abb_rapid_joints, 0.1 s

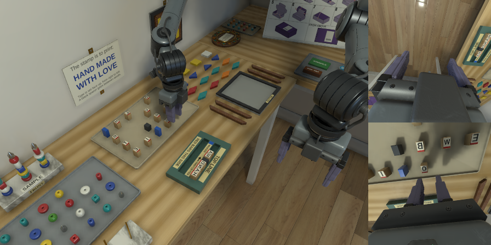R joints -17 20 -21 96 -35 -68 -35, 254 -197 68, 0 1 -100, -100 -9 0, 30. L joints -15 -9 12 115 -35 -100 20, 330 240 216, 0 0 -100, 0 -100 0, 94. Torso joints 772. Base. Camera 778 247 725, -56 -43 -71, -60 80 -1
T_ROB_R: MoveAbsJ [-17.1,20.4,-20.5,95.8,-35.4,-68.1,-35.3], vmax, fine, tool0;
T_ROB_R: g_MoveTo 29.8;
T_ROB_L: MoveAbsJ [-15.2,-9.1,11.7,114.8,-34.6,-99.7,20.4], vmax, fine, tool0;
T_ROB_L: g_MoveTo 94.0;
Set_torso [772.2];
Set_base [0.0,0.0,0.0];

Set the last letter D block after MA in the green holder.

T_ROB_R: MoveAbsJ [-23.5,15.9,-8.7,97.5,-30.6,-68.8,-26.5], vmax, fine, tool0;
T_ROB_L: MoveAbsJ [-15.2,-9.0,11.7,114.8,-34.6,-99.7,20.5], vmax, fine, tool0;
Set_base [-0.2,-0.1,0.0];
